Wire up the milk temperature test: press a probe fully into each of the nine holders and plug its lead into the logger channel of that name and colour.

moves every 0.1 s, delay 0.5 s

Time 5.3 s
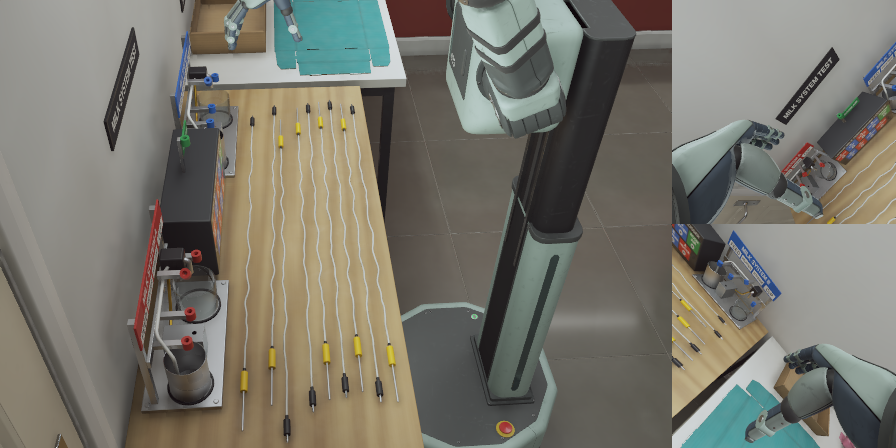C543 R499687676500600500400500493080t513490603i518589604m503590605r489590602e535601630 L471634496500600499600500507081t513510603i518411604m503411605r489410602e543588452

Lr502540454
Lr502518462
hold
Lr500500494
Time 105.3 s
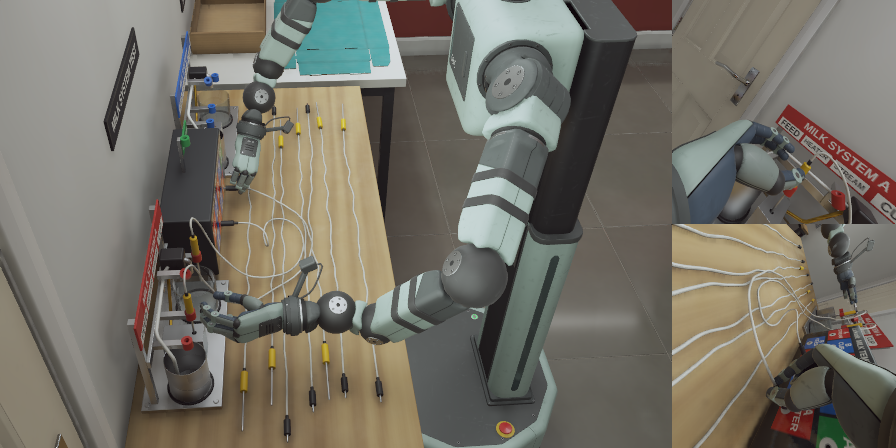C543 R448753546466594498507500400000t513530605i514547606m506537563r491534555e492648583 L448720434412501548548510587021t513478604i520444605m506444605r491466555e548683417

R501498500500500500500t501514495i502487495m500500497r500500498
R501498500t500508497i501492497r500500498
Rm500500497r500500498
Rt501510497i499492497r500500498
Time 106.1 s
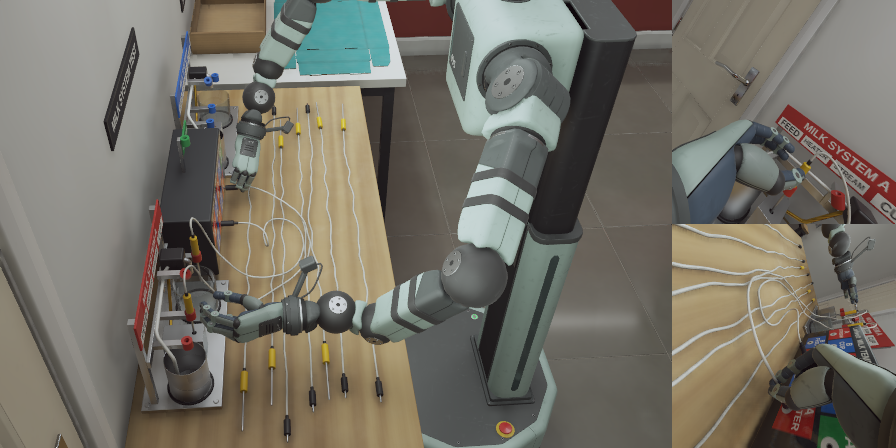C543 R448753546466594498506500400000t513534604i516540604m506537558r491534551e492648583 L448720434412501548548510587021t513478604i520444605m506444605r491466555e548683417

Rt500493500i498512501r500500504
Rt500494500r500500502
Rt500498500i499503500
hold
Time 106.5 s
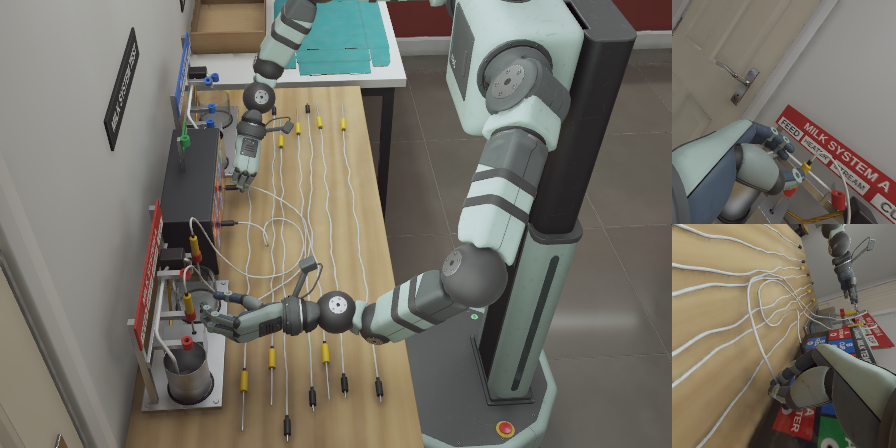C543 R448753546466594498507500400000t513533604i515541605m506537557r491534550e492648582 L448720434412501548548510587021t513478604i520444605m506444605r491466555e548683417

Rt500501500i500499500
hold
R501499501
R501498501
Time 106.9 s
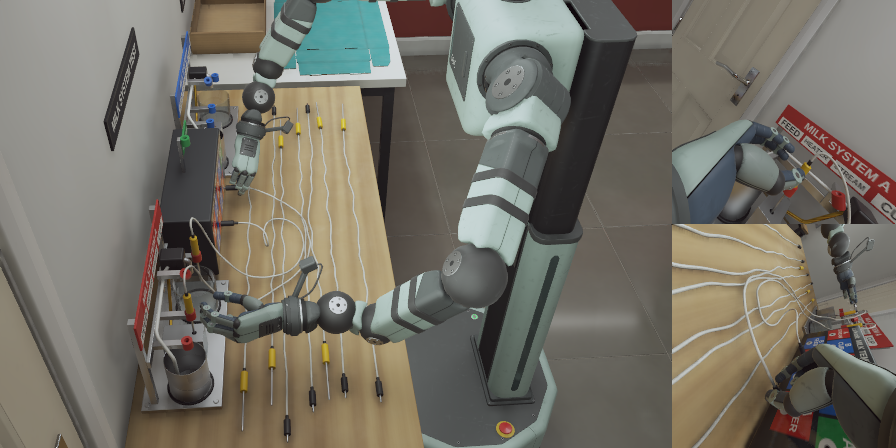C543 R448753545466594498507500400007t513526604i513553605m506537562r491534555e492648582 L448720434412501548548510587021t513478604i520444605m506444605r491466555e548683417

R501497501
hold
hold
R501499501
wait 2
Rt500502500i500497500
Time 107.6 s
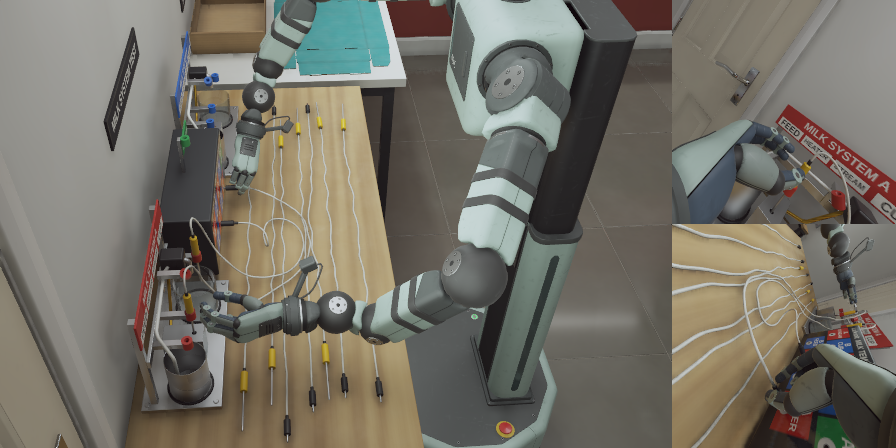C543 R448753545466594498507500400006t513526604i513552605m506537562r491534555e492648582 L448720434412501548548510587021t513478604i520444605m506444605r491466555e548683417

Rt500504500i501495500
Rt500504500i501494500
Rt500504500i501494500
Rt500504500i501494500
Rt500501500
Rt500508497i501492496m500500499r500500499
Rt502518493i503482492m500500497r500500497
Rt502523490i504478489
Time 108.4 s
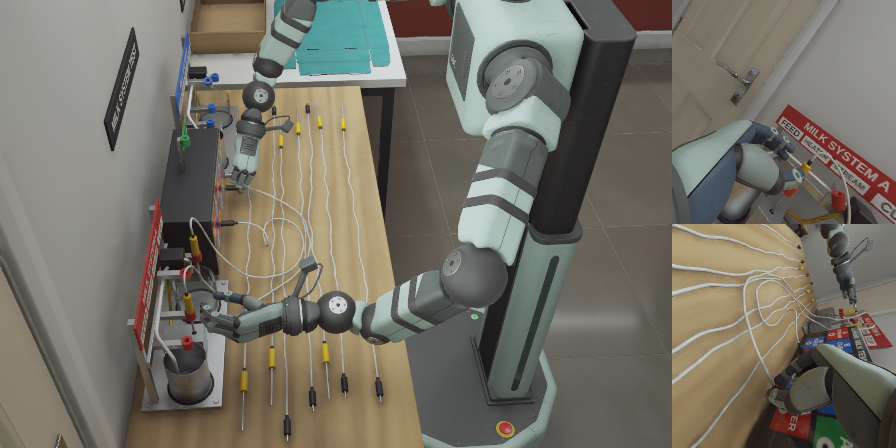C543 R448752546466594498507500400001t513529604i514548606m506537562r491534555e492647582 L448720434412501548548510587021t513478604i520444605m506444605r491466555e548683417

Rt502522491i504479490m500500497
Rm500500497r500500498
Rr500498497
hold
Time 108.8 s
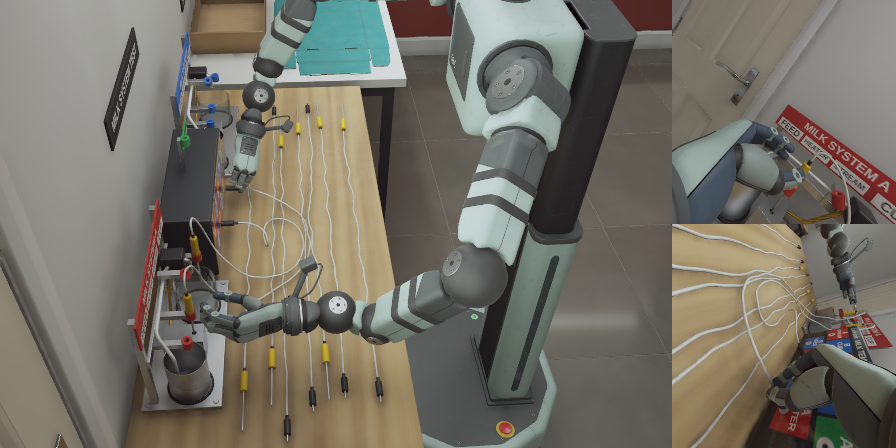C543 R448752546466594498507500400000t513530605i514545606m506537562r491534555e492647582 L448720434412501548548510587021t513478604i520444605m506444605r491466555e548683417

hold
hold
hold
hold
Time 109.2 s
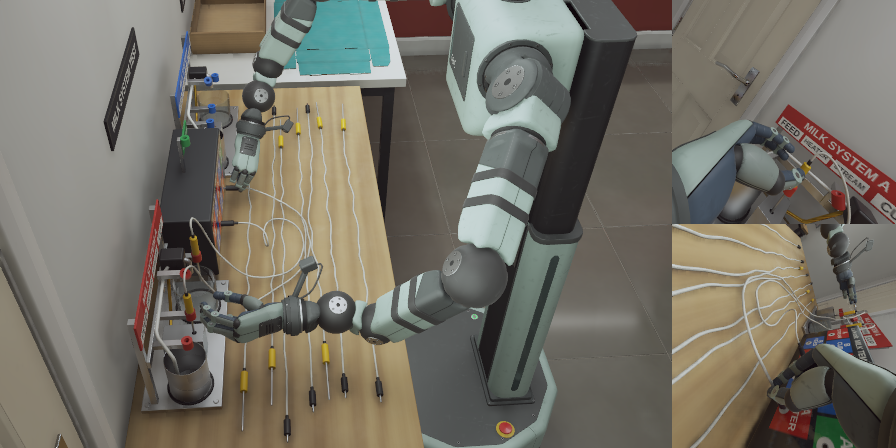C543 R448752546466594498507500400000t513531604i514543605m506537558r491534552e492647582 L448720434412501548548510587021t513478604i520444605m506444605r491466555e548683417

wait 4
R498499501
R495499501
R492499501
R490498501
R488498501
R488498502
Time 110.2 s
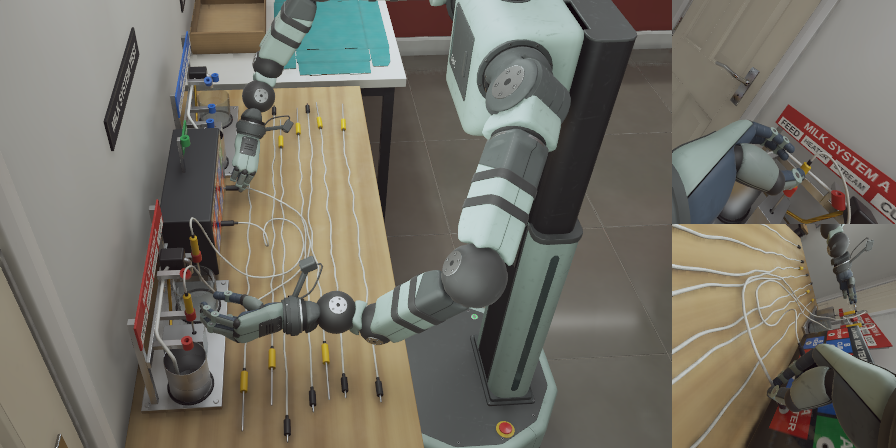C543 R448752546466594498507500400000t513531604i514544605m506537557r491532550e492647582 L448720434412501548548510587021t513478604i520444605m506444605r491466555e548683417

R490498502
R489498502t499519493i502484493
R489499502
R489499502
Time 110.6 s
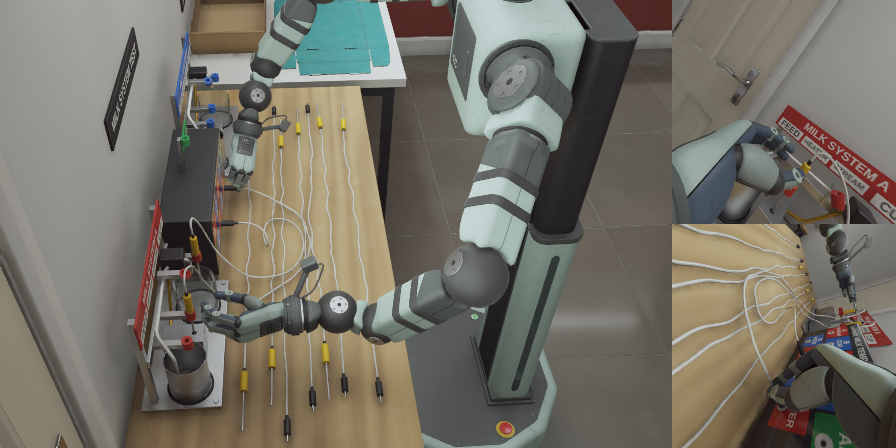C543 R446752545467594498507500400000t514531604i514543605m506537557r491532550e492649583 L449720434412501548548510587021t513478604i520444605m506444605r491466555e548683417

hold
hold
R496499502t495499500i498505500m499500505r500502506 L503499499496501497500
R501499503t494495499i497510499 L507498497492503495500
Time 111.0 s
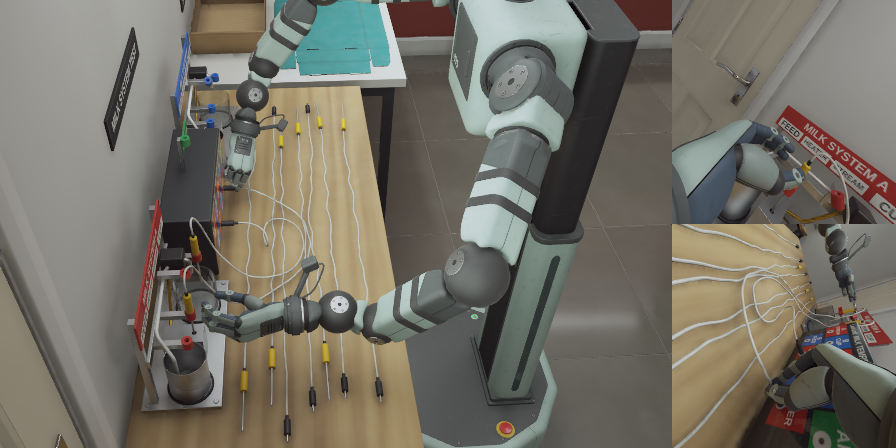C543 R446752545468595498507500400000t516531605i515543605m506537557r491532550e492650583 L449719434412501548548510587021t513478604i520444605m506444605r491466555e548684417

R503499502t493491499i496515498m500500505 L512497495488504493500
R505496501500501501500t494489499i496515497m500500502 L516496495486505491500
R509489501499504500500i497508499 L518495495485505490500
R512482502499509499500t501497500i500501501 L518495495485506490500
R514475504498514498500t502501501i500497502 L518495495485506490500
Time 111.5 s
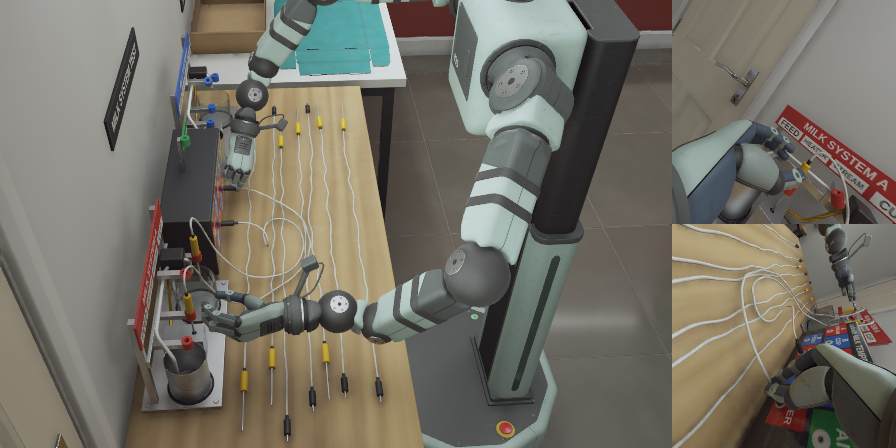C543 R445752546467594498507500400000t517531605i516544606m506537558r492532550e492650583 L449719434413504548548511587021t513478604i520444605m506444605r491466555e548682416

R516471506497516497500 L517496495485505490500
R518472514497517497500e508465513 L516497496485505490500
R520475521497518497500t501501500 L515496496485506490500
R521477528497518497500i500499500 L516495496486506490500
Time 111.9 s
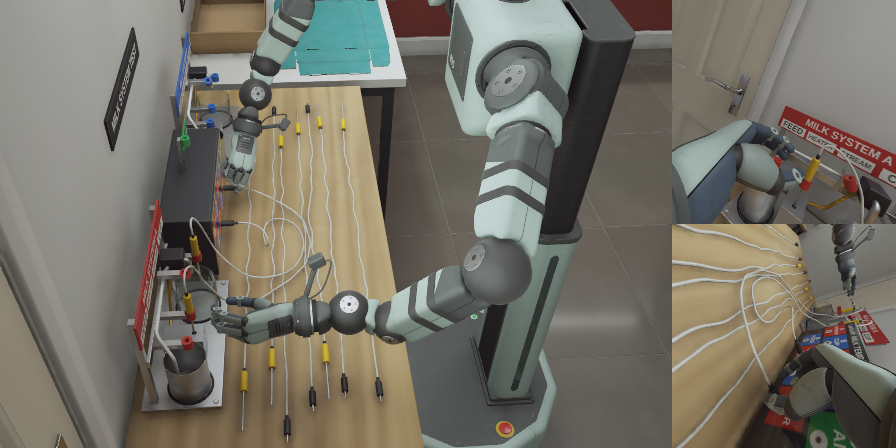C543 R447750546466594498504500400014t510521604i512560603m505537562r491534555e492645583 L455719431418524551556520580021t513478604i520444605m506444605r491466555e555673410

R522479532497517497500 L516496496486506490500
R523479534497517497500 L516497496485505491500
R523479534497518497500 L516497496485505491500
R522480534497518496500 L515496496485505490500
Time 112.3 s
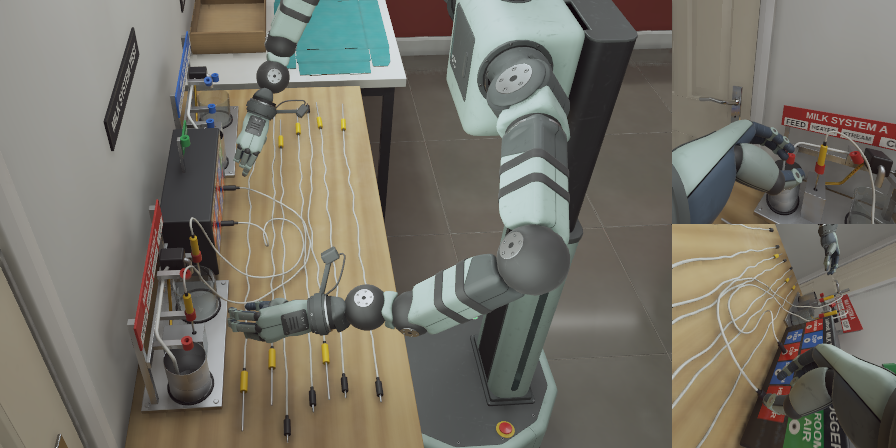C543 R454739549470595503481497402012t512522605i512557605m505536562r491534555e495631585 L462719428427548549566528570021t513478604i520444605m506444605r491466555e564663406

R522481535498517496500 L515496496485506490500
R522483535498517497500 L516497496485506490500
R522487534497518497500 L516498496485505490500
R522497534497518497500 L517500496486505490500
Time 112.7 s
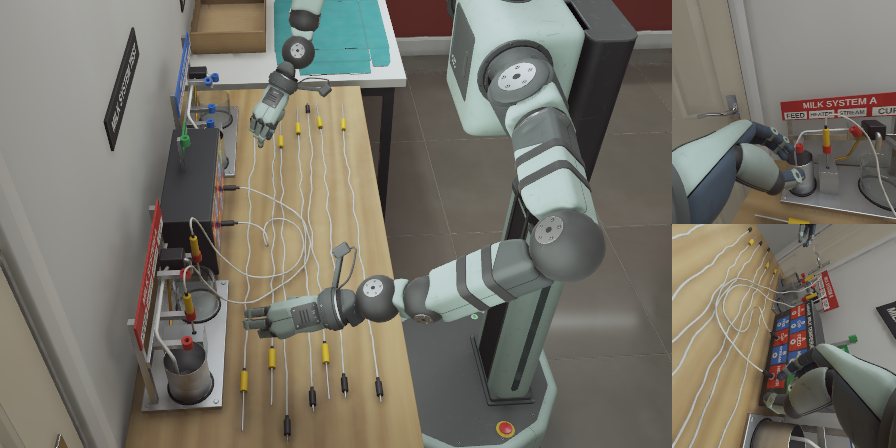C543 R463729561475597506456494410012t512522605i512557605m505536562r491534555e500618594 L469718426439567542575531558021t513478604i520444605m506444605r491466555e572656404

R521506535497517497500e504500513 L519503496486505490500e507491501
R520512535498517497500e505510525 L523510496485505490500
R519516534498517497500e507514533 L526516496485506490500
R520518535497518497500e506517531 L528518495485505490500
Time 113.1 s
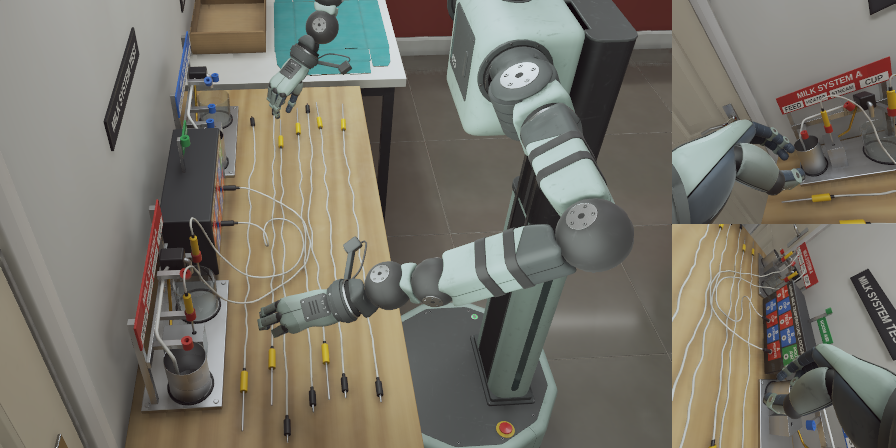C543 R472721576482598508434494425012t512522605i512557605m505536562r491534555e508609604 L476718423454584530584531544021t513478604i520444605m506444605r491466555e579651404

R521518535497518497500 L530521494485505490500
R521518535498517497500 L531522494485505490500
R521518534498517497500 L531522494486505490500
R522520534498517497500 L531523494486505490500
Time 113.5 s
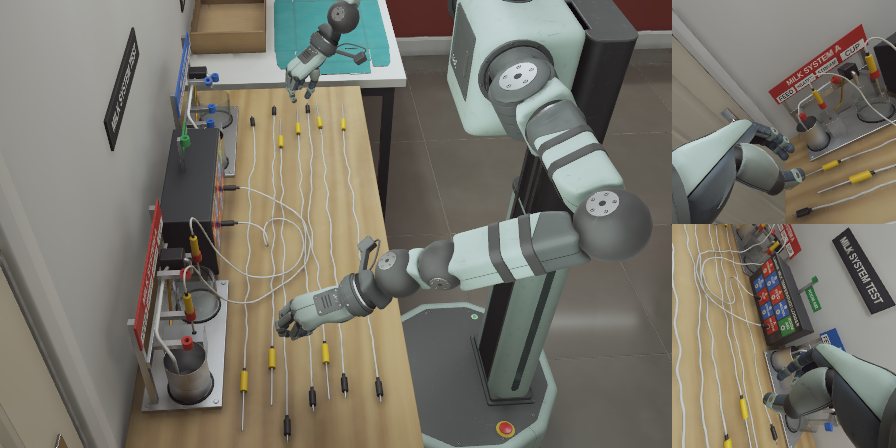C543 R481722590489599508416495446012t512522605i512557605m505536562r491534555e513609614 L485720421469594513592526531021t513478604i520444605m506444605r491466555e583647405

R525523534498515497500 L531523495486505491500
R524523530498512498500 L530523498487505492500
R522521524499508499500 L527522500489504493500
R517516517499505500500 L521517501492503494500
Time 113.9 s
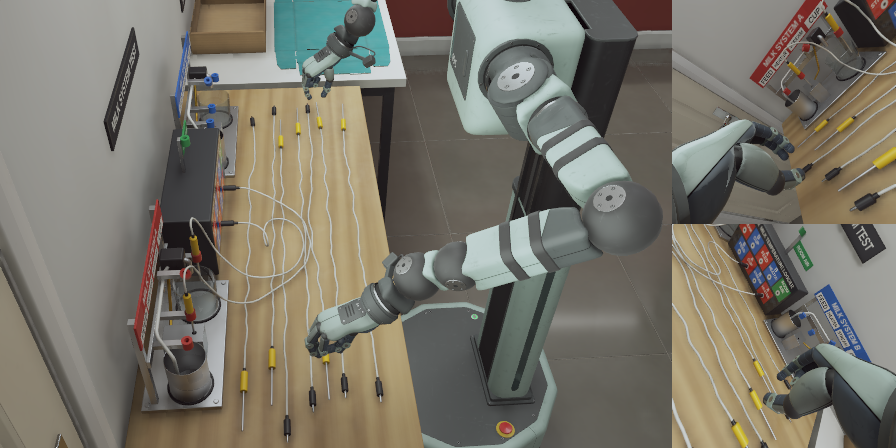C543 R490730605495600506405497470012t512522605i512557605m505536562r491534555e516616627 L498729417484598493597517518021t513478604i520444605m506444605r491466555e586646405

R511510510500503500500 L514512501495501496500
R506505505 L507506500
R502501502500501500500 L503502500499500500500
R501500500
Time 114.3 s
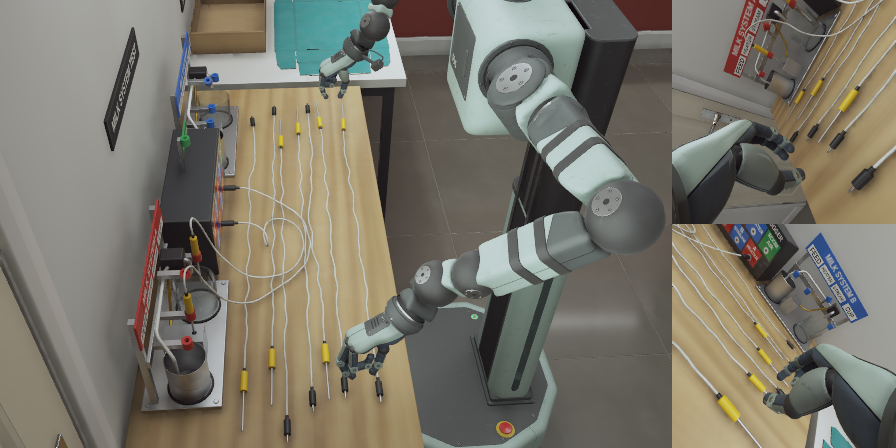C543 R499739619500600503400501492012t512522605i512557605m505536562r491534555e521626638 L511739415496597474599506508021t513478604i520444605m506444605r491466555e586646406

hold
hold
hold
hold
